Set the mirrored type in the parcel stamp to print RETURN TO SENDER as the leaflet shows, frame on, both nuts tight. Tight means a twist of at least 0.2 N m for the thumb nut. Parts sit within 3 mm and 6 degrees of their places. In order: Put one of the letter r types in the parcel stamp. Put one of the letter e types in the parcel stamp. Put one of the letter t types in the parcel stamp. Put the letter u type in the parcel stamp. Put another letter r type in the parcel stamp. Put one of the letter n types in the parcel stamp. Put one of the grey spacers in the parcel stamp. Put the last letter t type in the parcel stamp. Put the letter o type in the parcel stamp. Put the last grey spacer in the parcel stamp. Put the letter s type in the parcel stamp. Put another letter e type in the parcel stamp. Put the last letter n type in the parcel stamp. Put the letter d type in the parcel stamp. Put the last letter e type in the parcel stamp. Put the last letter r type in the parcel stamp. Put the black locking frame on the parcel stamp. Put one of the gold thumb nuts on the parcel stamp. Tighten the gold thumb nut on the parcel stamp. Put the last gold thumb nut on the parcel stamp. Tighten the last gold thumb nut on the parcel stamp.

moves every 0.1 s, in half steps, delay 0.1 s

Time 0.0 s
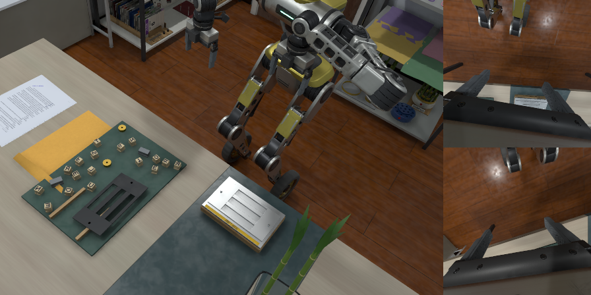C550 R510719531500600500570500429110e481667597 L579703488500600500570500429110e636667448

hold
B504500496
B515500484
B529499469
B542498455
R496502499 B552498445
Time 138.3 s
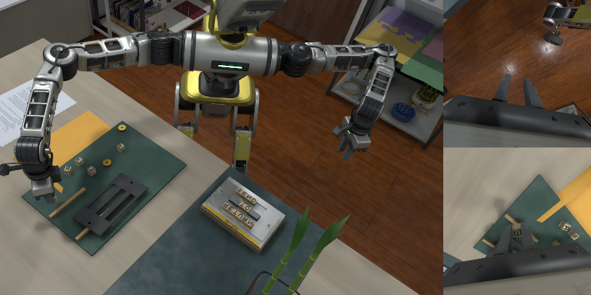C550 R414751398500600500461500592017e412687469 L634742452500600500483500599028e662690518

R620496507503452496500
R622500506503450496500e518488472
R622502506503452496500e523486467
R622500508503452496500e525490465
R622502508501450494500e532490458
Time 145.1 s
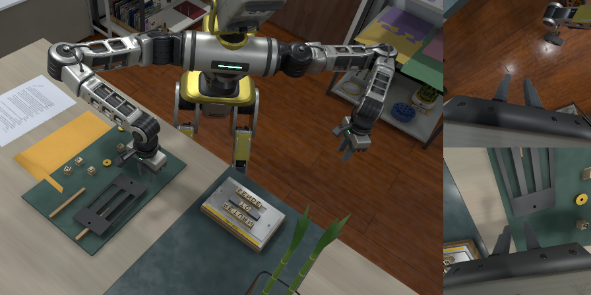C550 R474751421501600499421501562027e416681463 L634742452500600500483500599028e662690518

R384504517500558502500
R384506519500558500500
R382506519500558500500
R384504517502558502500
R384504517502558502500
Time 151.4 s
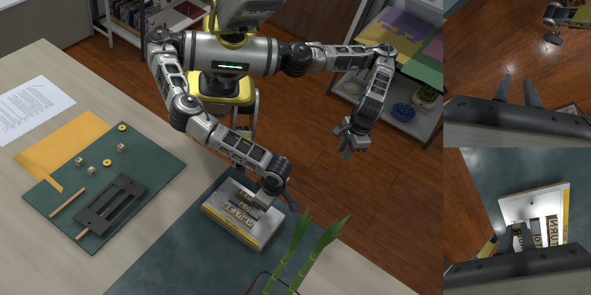C550 R568753404508599511440514421017e502692435 L634742452500600500483500599028e662690518

hold
R500508502
R498516502
R496518501
R496516499
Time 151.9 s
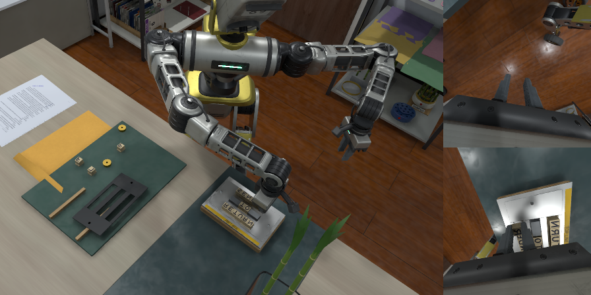C550 R568755404508599511440514421017e502692435 L634742452500600500483500599028e662690518

R496512497
R497508495
R498506498493500503500
R498506500487500508500
R498508500486500512500
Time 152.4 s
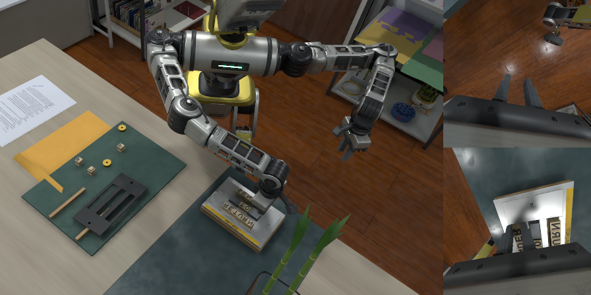C550 R567758404507599508440510421017e501694435 L634742452500600500483500599028e662690518

R498506500486500512500
hold
R498502500
hold
hold
R498502500500500500515 L500500500500500500532
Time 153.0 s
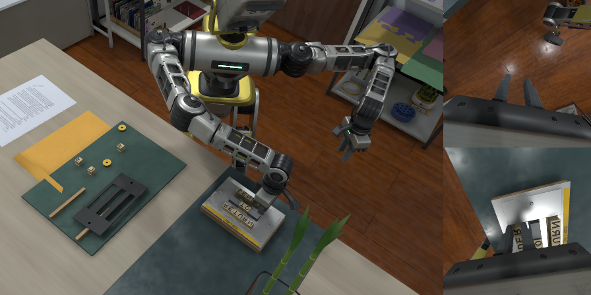C550 R567759404500600500440500420017e503692435 L634742452500600500483500599028e662690518

R498502500500500500511
hold
hold
R500494500
R500482500500500502500
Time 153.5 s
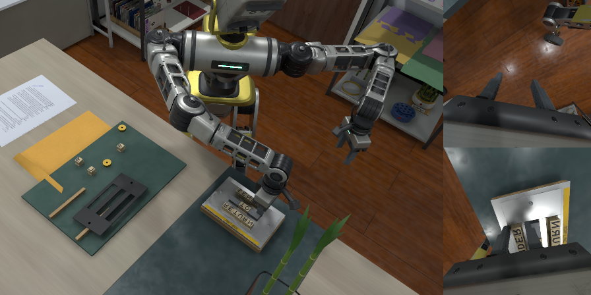C550 R567759404500600500440500420032e503692435 L634742452500600500483500599060e662690518

R504464503500492500500
R505446507500478498500
R506452513500458498500 L495500495500496500500
R509474520500436498500 L488502486500490500500
R513494524503420496500 L476504470500476498500
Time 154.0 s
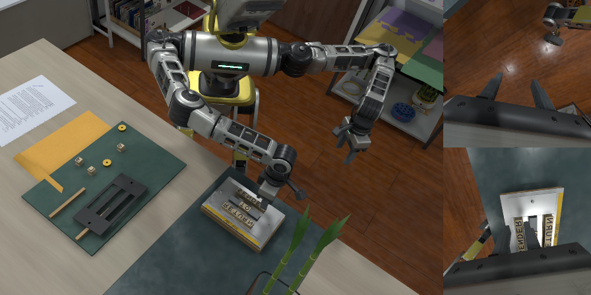C550 R568749405501600500454500411028e502687435 L634742452500600500482500598060e662690518

R513502524501416496500 L461506452501460496500
R513504524501414496500 L447510436501446496500
R513504524501414494500 L437512422501436496500
R515506524499416494500 L430512415501430494500
R513506524497416493500 L428510415501428494500
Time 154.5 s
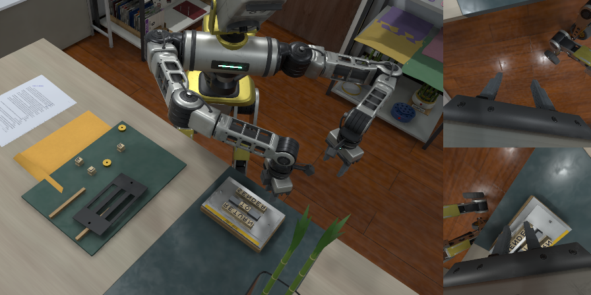C550 R571749412504600502531501405028e501688435 L622744437502600501445500583060e662695495

R513504524497414493500 L428510415499428494500e452520384
R513504524497416493500 L428512413497428493500e445512393
R512504526497416493500 L428512413495428491500
R512504526497414493500 L430512413495428491500
R518504527495414491500 L424512414495430493500
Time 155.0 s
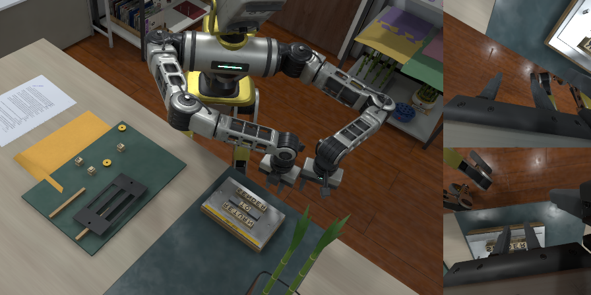C550 R574750418507600504589495455028e501690434 L603748413508600504405506530060e647701464

R531502537493412491500 L414512413495428491500
R543498551493408495500 L404510413494430489500
R515504524489424504500 L436510428498436484500
R508502515494442501500 L456506445496450489500
R504502511496462499500 L473504464497468492500
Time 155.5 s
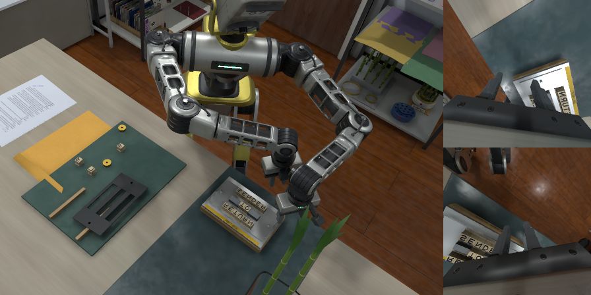C550 R578751425512599506595486529028e501693434 L584751391510599506406511469060e624703443

R501502506496480499500 L487502480499482496500
hold
L500500498
L502500498498500500500
L500500500
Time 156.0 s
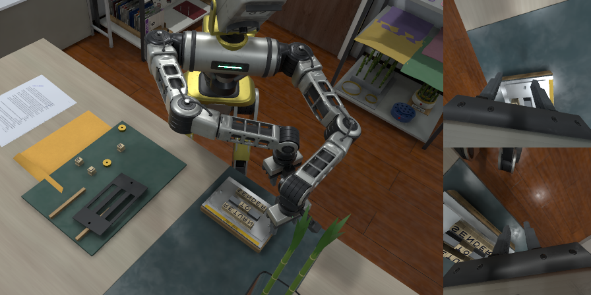C550 R579751427512599506588487546028e502693435 L579751386512599507412514454060e616702440

hold
hold
B500500498
B500500492
B501500483
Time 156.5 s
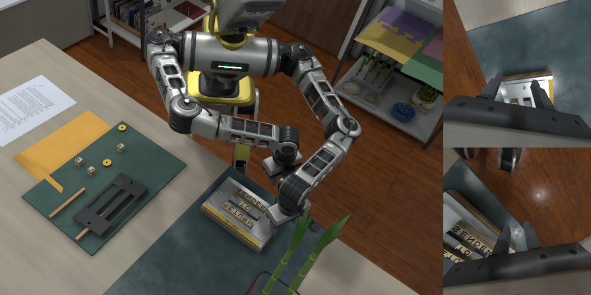C550 R579751426512599506588487546028e501693435 L579751386512599506412514454060e616702440

B501500473
L498500498 B502500464
B502500456
R498500498 L498500500 B502500449
B502500443
